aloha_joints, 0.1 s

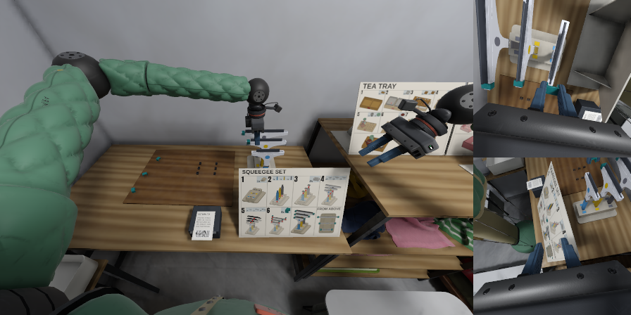R joints 112 86 -105 128 -54 72 123, 531 -349 376, -5 61 -79, 100 9 0, 36. L joints 101 29 -102 108 98 -76 -7, 706 -22 285, 1 -9 -100, -100 -9 0, 22. Torso joints 693. Base. Camera 144 6 698, 73 8 -68, 11 -99 0
[1.765, 0.509, -1.775, 1.889, 1.706, -1.320, -0.130, 0.20, 1.963, 1.507, -1.836, 2.242, -0.937, 1.257, 2.152, 0.32, 0.693, 0.000, 0.000, 0.000]

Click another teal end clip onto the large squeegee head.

[1.798, 0.433, -1.756, 1.836, 1.753, -1.355, -0.111, 0.00, 1.962, 1.507, -1.836, 2.239, -0.936, 1.257, 2.151, 0.32, 0.692, 0.000, 0.000, 0.000]
